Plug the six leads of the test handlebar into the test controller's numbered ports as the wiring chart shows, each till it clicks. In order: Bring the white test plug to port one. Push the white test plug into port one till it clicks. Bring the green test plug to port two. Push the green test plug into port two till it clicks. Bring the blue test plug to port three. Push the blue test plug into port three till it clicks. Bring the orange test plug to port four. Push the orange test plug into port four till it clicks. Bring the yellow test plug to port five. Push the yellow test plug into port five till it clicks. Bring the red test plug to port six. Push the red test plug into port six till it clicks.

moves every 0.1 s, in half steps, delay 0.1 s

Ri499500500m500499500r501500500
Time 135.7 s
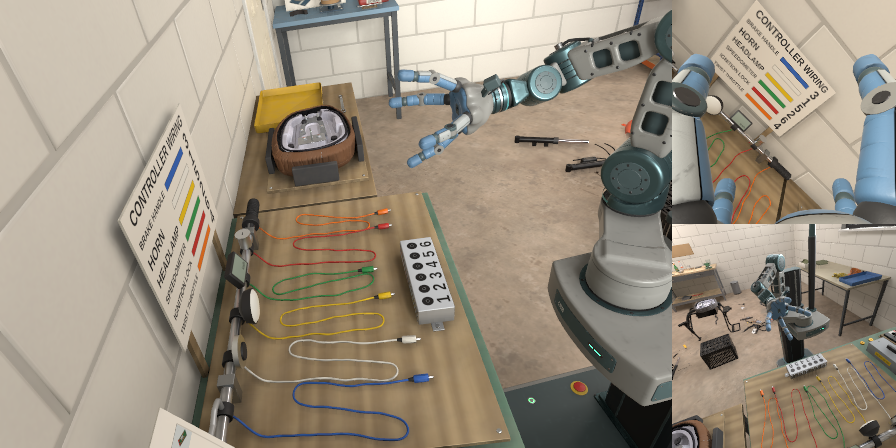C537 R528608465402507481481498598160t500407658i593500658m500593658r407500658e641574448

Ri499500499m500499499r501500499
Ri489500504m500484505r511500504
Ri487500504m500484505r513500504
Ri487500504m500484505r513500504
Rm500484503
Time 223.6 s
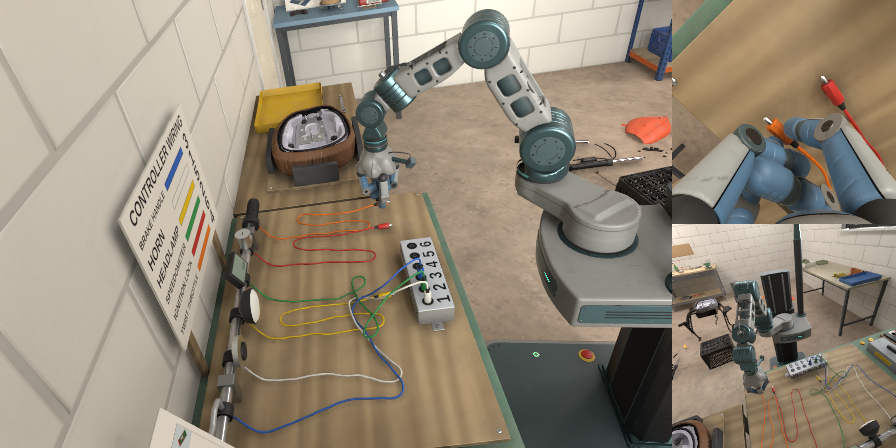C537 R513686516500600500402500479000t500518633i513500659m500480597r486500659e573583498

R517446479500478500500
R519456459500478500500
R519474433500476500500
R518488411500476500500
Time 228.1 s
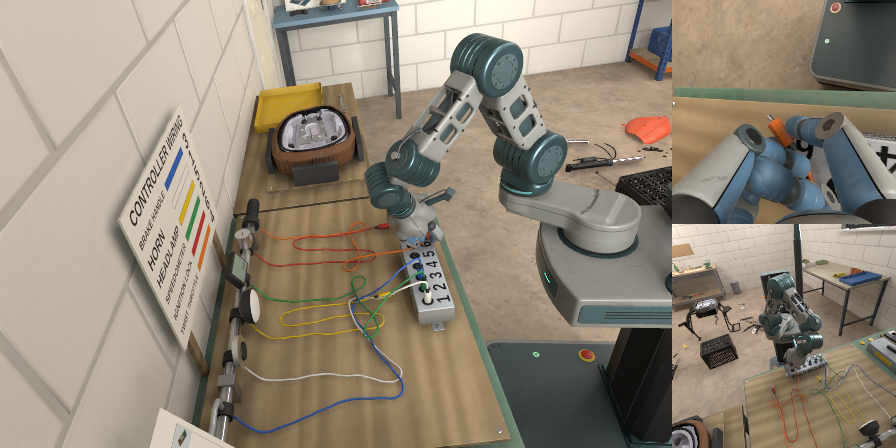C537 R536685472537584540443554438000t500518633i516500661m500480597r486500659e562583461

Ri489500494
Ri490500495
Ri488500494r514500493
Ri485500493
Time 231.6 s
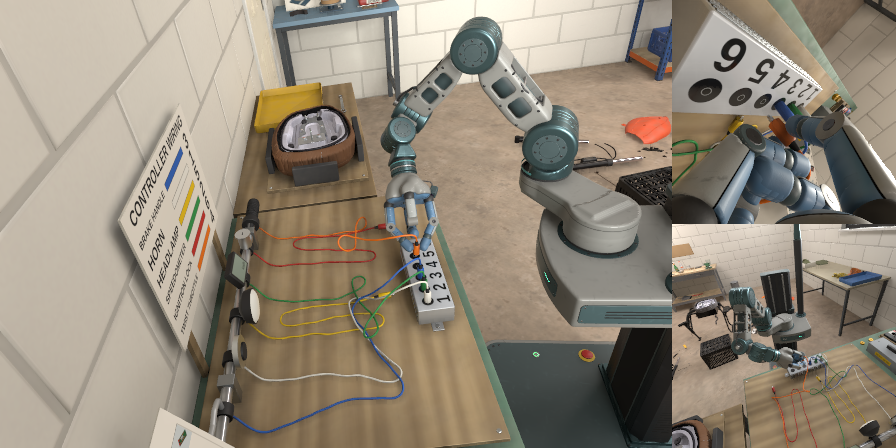C537 R527677453504557418500418443000t500518633i516500661m500480597r488500658e565594508

R500512494492498501500
hold
R500502500
hold
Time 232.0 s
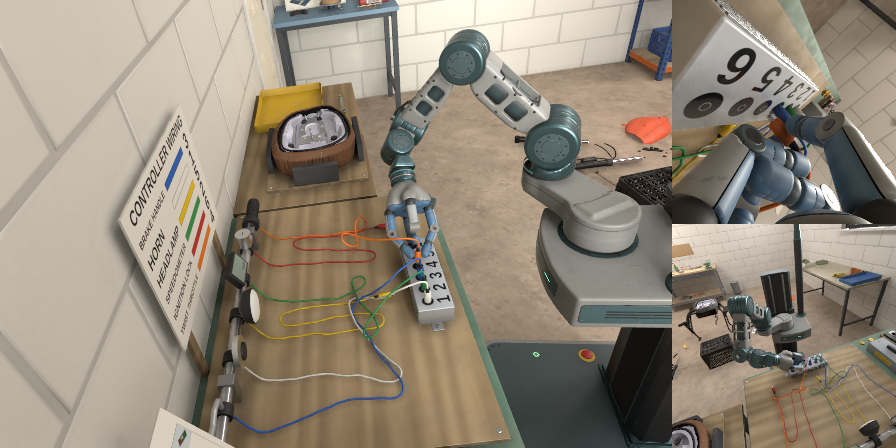C537 R527679452504552415502415448000t500518633i516500661m500480597r488500658e563596510

hold
hold
hold
hold
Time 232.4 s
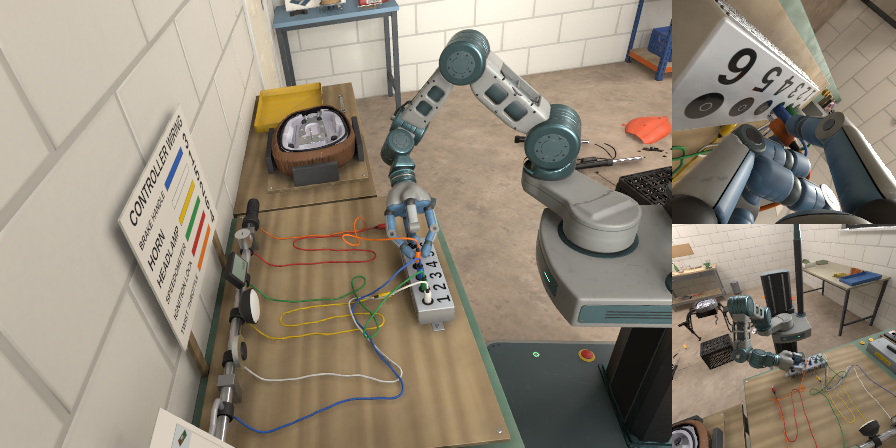C537 R527679452504552415502415448000t500518633i516500661m500480597r488500658e563596510

R498504500500500496500
R498506498501500492500
R496508498501500490500
R498510498499500490500
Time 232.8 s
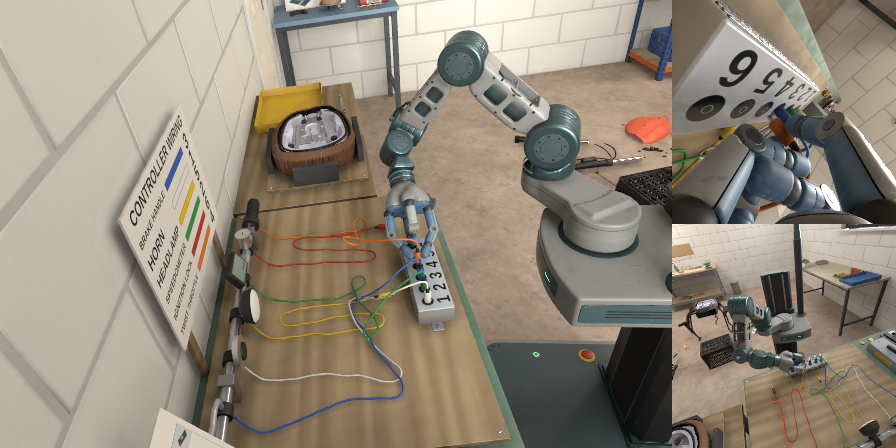C537 R527680451506552415499415448000t500518633i516500661m500480597r488500658e561597509

R498510500
R500508500500500498500
R500508500
R500508500
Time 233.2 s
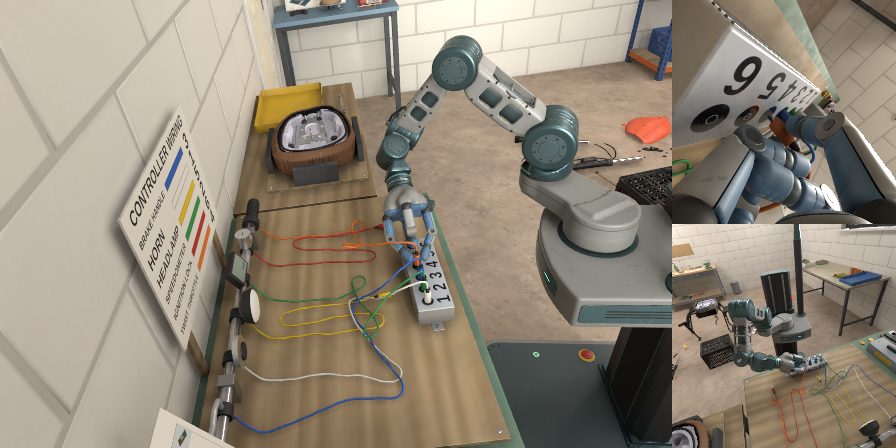C537 R526682451508551415496414448000t500518633i516500661m500480597r488500658e559599510

R500512500
R500514500
R500510496
hold
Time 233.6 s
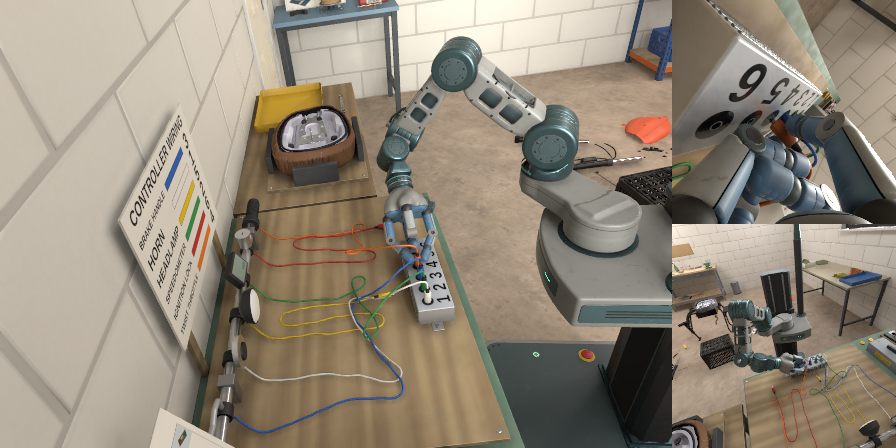C537 R526683451508551414496414448000t500518633i516500661m500480597r488500658e559600510

R500506494
hold
hold
R500504496
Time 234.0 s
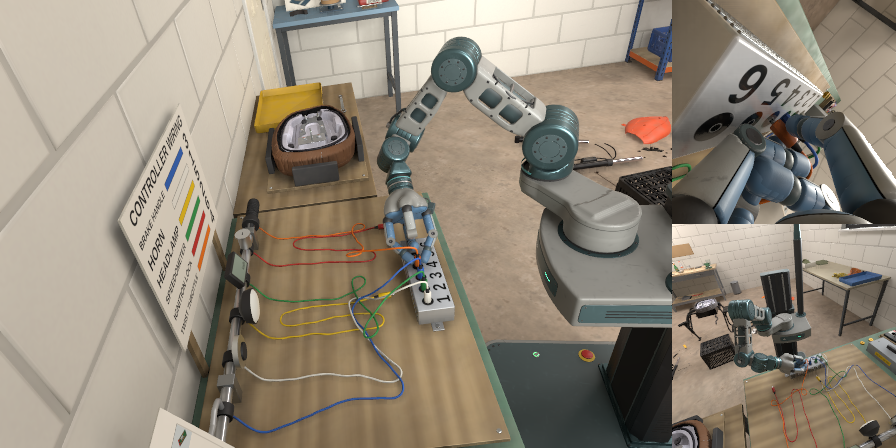C537 R526683451508551414496414448000t500518633i516500661m500480597r488500657e559600510

hold
hold
Ri501500500r494500500
Ri501500500
Ri499500500r494500500
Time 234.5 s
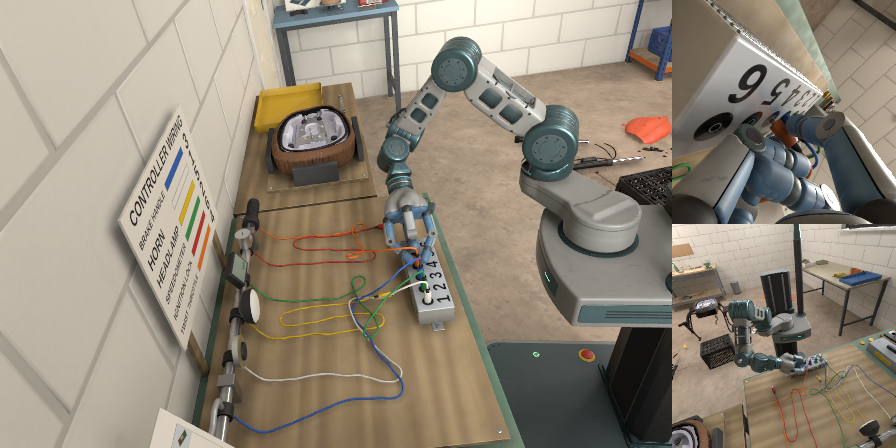C537 R526683451508551415496415448000t500518633i517500661m500480597r486500657e559600510

Rr494500500
Rr495500500
Rr497500500
Rr499500500
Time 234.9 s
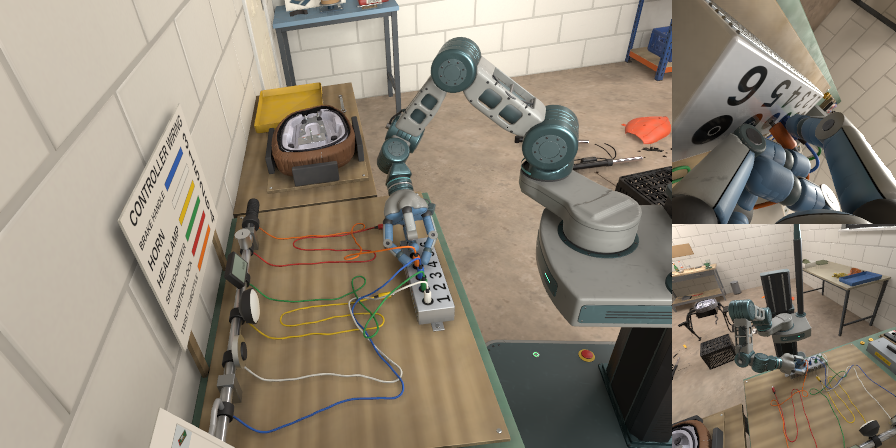C537 R526684451508552415496415448000t500518633i516500661m500480597r479500657e559600509

Rr501500500
Ri500500499
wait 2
R500496500500500502500
R500490500500500504500
R502482500501500508500
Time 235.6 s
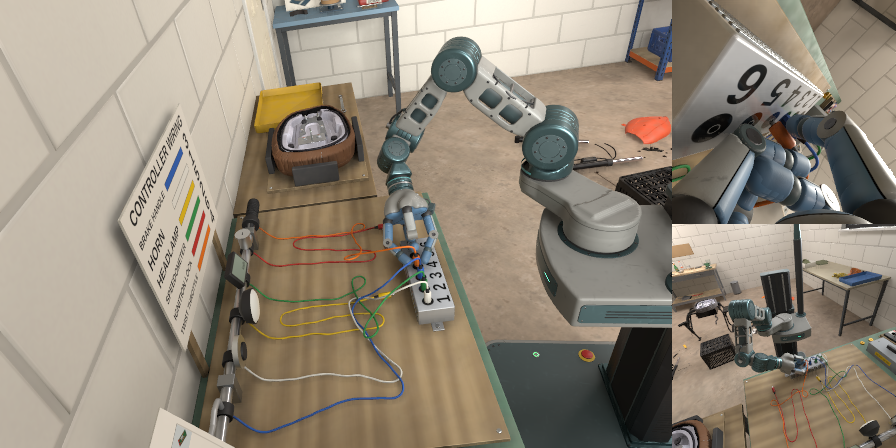C537 R526683451507552415497415448000t500518633i516500660m500480597r480500657e560599509

R504476498501500510500
R502478498501500508500i501500499
R502486498502500506500i503500499
R500492500i505500499
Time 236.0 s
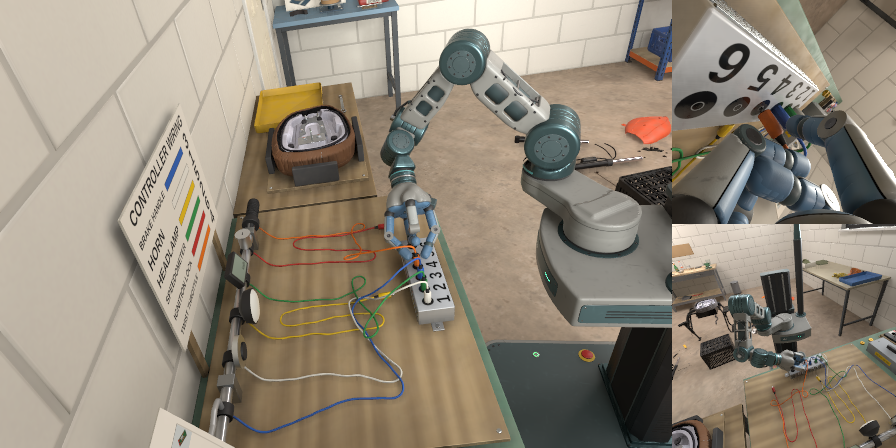C537 R527679450504553415502415447000t500518633i517500659m500480597r480500657e564595508

Ri503500499
hold
Ri500500499
hold
Ri493500500r506500500
Ri494500500
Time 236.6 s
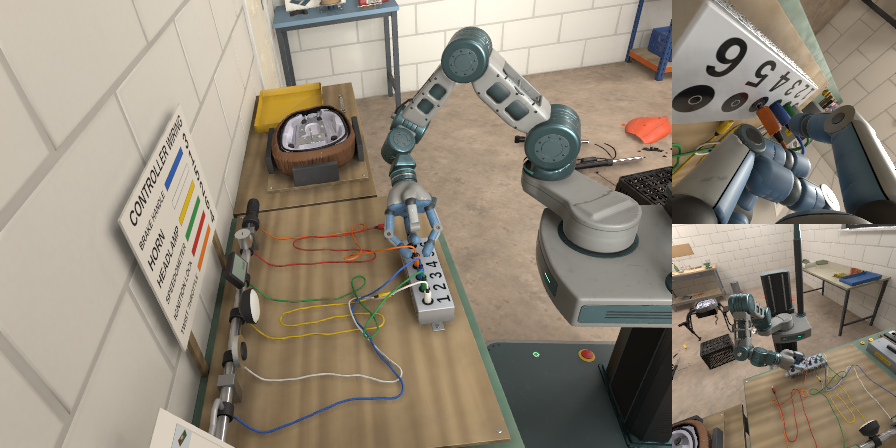C537 R527678450504553415503415447000t500518633i519500658m500480597r481500657e564595508

Ri493500500r506500500
Ri492500498r507500500
Ri493500498r507500499
Rr507500499
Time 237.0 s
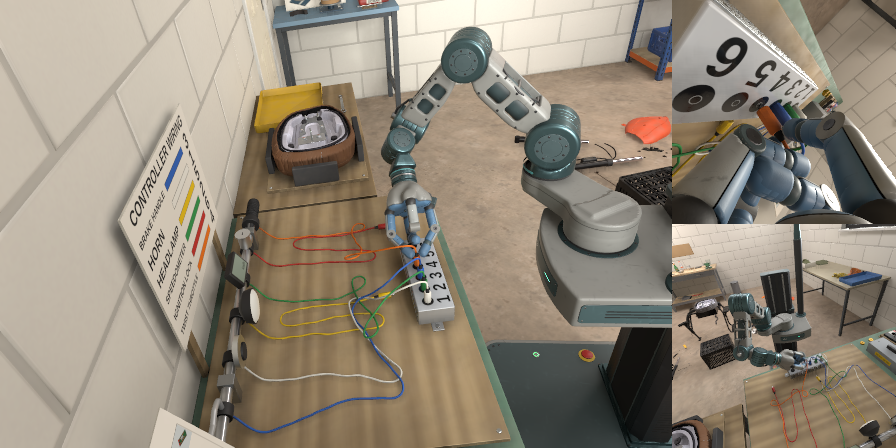C537 R527678450504553415503415447000t500518633i511500657m500480597r488500658e564595508

Ri495500498r509500498
Ri492500496r510500496
Ri489500494r513500493
Ri487500493
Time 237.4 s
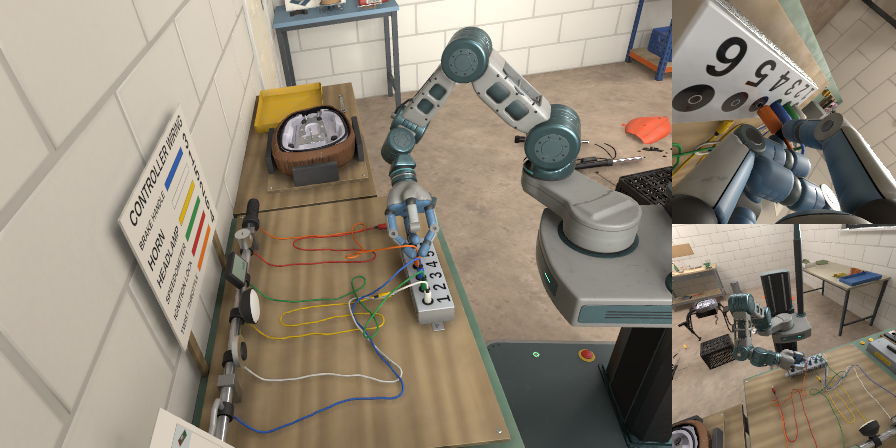C537 R527678450504553415503415447000t500518633i511500658m500480597r490500658e564594508

Ri486500492
Rr511500494
hold
R500502500
R500504500
R500506500
R500510502
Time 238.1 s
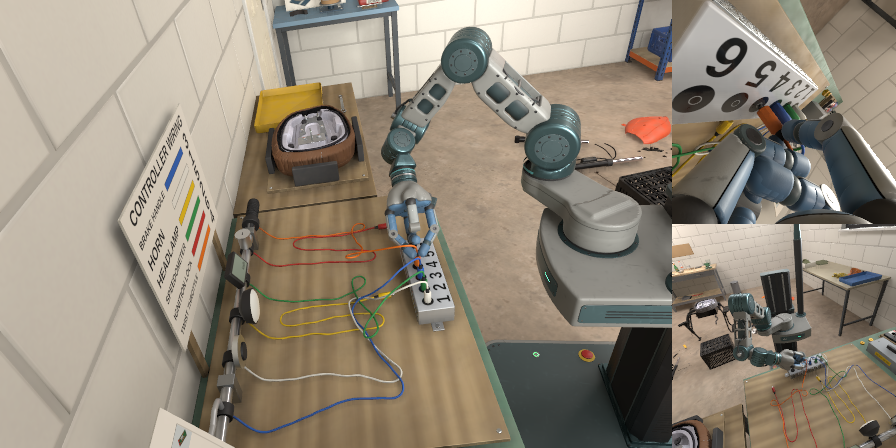C537 R527678450504553415503415447000t500518633i510500657m500480597r490500658e564595508

R500514502
R500518502
R500520502
R500518500i496500499r505500496
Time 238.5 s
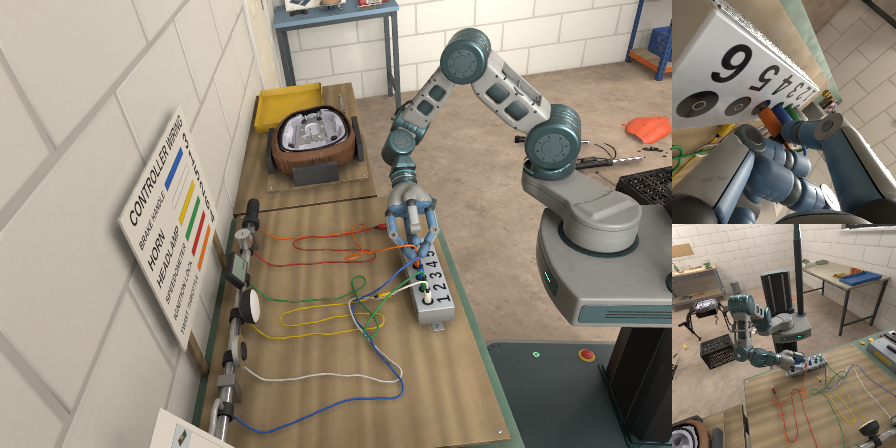C537 R527680451504553415503415447000t500518633i509500657m500480597r489500658e563596509

R498514500i495500499r506500496
Ri493500498r507500495
R498512502i491500497r511500494
Ri490500495r514500492
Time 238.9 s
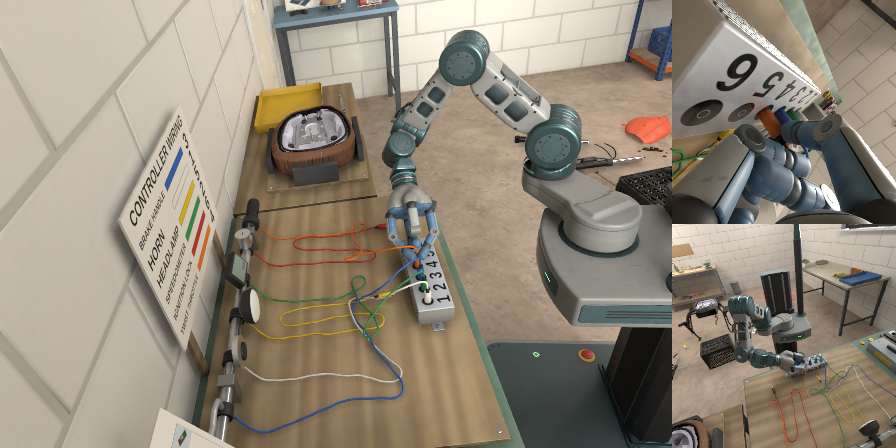C537 R527680451504553415503415448000t500518633i509500657m500480597r488500658e563596509

Ri489500494
hold
Ri506500500r494500500
hold
Ri506500500r494500500
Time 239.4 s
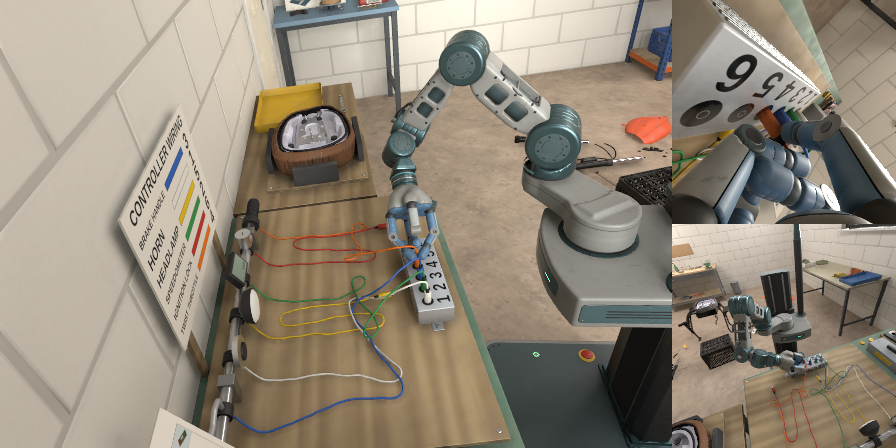C537 R527681451504553415503415447000t500518633i511500657m500480597r486500657e563597509

R498506500i506500500r494500500
Ri506500500m500496500
Ri506500500r499500501
Ri503500500r501500500
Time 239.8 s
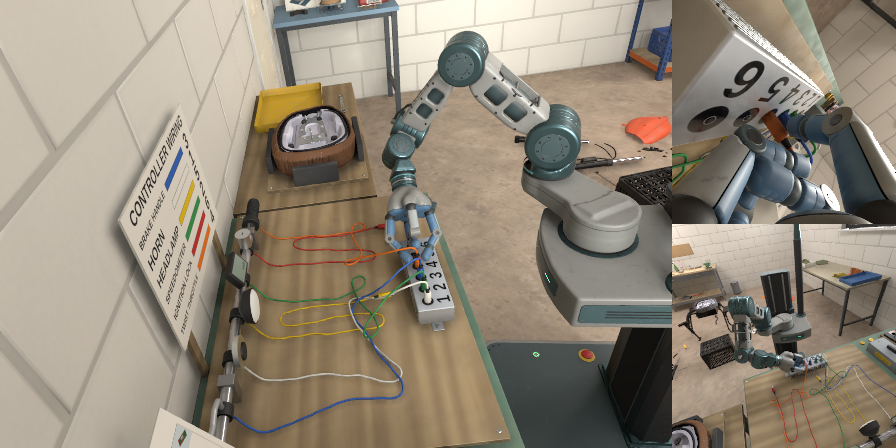C537 R527682451504553415503415447000t500519632i519500658m500481597r480500657e562597509

Rr501500500
Ri499500500
hold
Rr499500500
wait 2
R500498506
R499492512
